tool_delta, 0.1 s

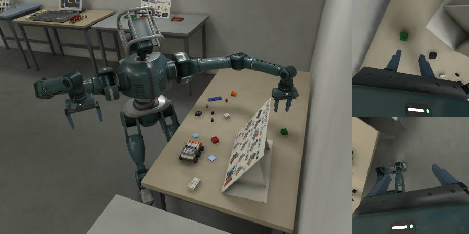R -442 690 982, 0 100 0, -94 0 -35, 110. L 493 842 1210, 0 100 0, -100 0 -2, 47. Base. Camera 996, -4 58 82, 100 7 0

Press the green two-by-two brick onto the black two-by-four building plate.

R500500500 L509471514501499499500
